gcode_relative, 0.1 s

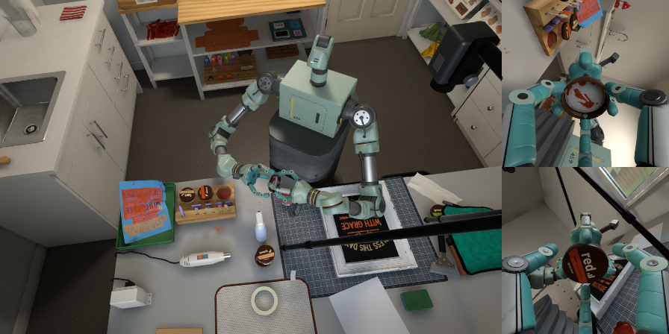R 441 19 240, 0 97 24, 28 23 -93, 91, tips 0 -54 147, 46 27 147, -46 27 147. L 441 33 244, 1 -97 -24, 69 -17 70, 64, tips 0 40 143, 35 -20 143, -35 -21 144. Base. Camera 945 308 1280, -43 -33 -84, -52 85 -7

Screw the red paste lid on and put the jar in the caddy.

T1 G91 G1 X0.0 Y0.0 Z0.0 A0.0 B0.0 C0.0 S73.4
T1 M100 (thumb) 0.0 7.0 0.0
T1 M100 (index) -6.0 -4.0 0.0
T1 M100 (middle) 7.0 -4.0 0.0
T2 G91 G1 X0.0 Y0.0 Z0.0 A0.0 B0.0 C0.0 S49.7
